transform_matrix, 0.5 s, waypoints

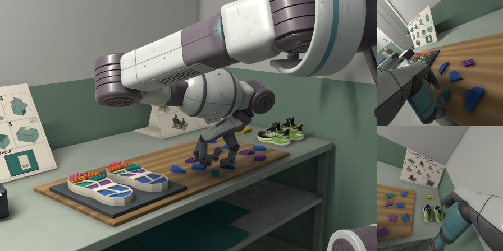R 651 -183 334, 0 0 -100, 100 0 0, 119, tips 21 -14 152, 30 130 154, 6 130 155. L 511 181 40, 0 0 -100, -26 -97 0, 11, tips 24 -36 133, 26 -81 135, 8 -54 93. Base. Camera -872 719 539, 92 -30 -24, -31 -95 0
right matrix: 0.000 1.000 0.002 0.651 1.000 0.000 -0.001 -0.183 -0.001 0.002 -1.000 0.334; gripper: 0.119; thumb: 0.021 -0.014 0.152; index: 0.030 0.130 0.154; middle: 0.006 0.130 0.155
left matrix: 0.966 -0.259 -0.002 0.511 -0.259 -0.966 -0.003 0.181 -0.001 0.003 -1.000 0.040; gripper: 0.011; thumb: 0.024 -0.036 0.133; index: 0.026 -0.081 0.135; middle: 0.008 -0.054 0.093
base: 0.000 0.000 0.000

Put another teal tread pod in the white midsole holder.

right matrix: 0.000 1.000 0.001 0.651 1.000 0.000 0.000 -0.183 0.000 0.001 -1.000 0.333
left matrix: 0.966 -0.260 -0.002 0.510 -0.260 -0.966 -0.003 0.181 -0.001 0.004 -1.000 0.021; gripper: 0.007; thumb: 0.024 -0.040 0.133; index: 0.026 -0.077 0.135
